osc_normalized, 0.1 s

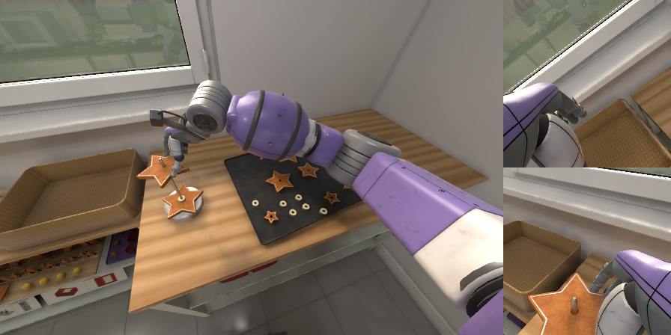R 473 163 194, -23 42 -88, 91 41 -5, 43, tips 15 9 122, 15 90 122, 7 45 63, -10 42 56. L 441 447 345, 0 -1 -100, -99 -17 0, 96, tips 15 12 123, 21 -106 124, 4 -106 125, -13 -107 122. Base. Camera 141 -10 508, 68 -9 -73, -13 -99 0

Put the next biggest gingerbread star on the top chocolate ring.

[-0.002, -0.001, -0.117, 0.000, 0.000, 0.000, 0.42, 0.000, 0.000, 0.000, 0.000, 0.000, 0.000, 0.000, 0.000, 0.000, 0.000, 0.000, 0.000, 0.000, 0.000, 0.000, 0.000, 0.000, 0.000, -1.00, 0.000, 0.000, 0.000, 0.000, 0.000, 0.000, 0.000, 0.000, 0.000, 0.000, 0.000, 0.000, 0.000, 0.000, 0.000]
